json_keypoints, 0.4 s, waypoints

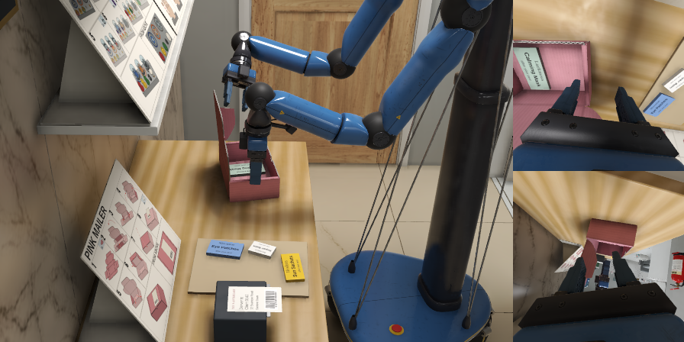R 567 -195 144, 21 80 -57, -93 -3 -37, 50. L 560 143 107, 4 -1 -100, 14 99 0, 65. Base. Camera 795 1629 1061, -13 -83 -53, -99 15 1
{"right": {"points": [542.8, -290.9, 212.0, 599.7, -194.5, 156.6, 535.2, -196.4, 130.6]}, "left": {"points": [554.8, 144.5, 227.2, 566.3, 185.3, 107.2, 554.0, 101.1, 107.6]}, "base": [0.0, 0.0, 0.000]}

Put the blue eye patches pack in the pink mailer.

{"right": {"points": [543.0, -291.2, 211.8, 599.9, -194.8, 156.3, 535.4, -196.7, 130.4]}, "left": {"points": [605.7, 271.9, 221.0, 618.3, 313.2, 101.2, 595.8, 231.2, 100.8]}, "base": [-0.2, 0.0, 0.000]}
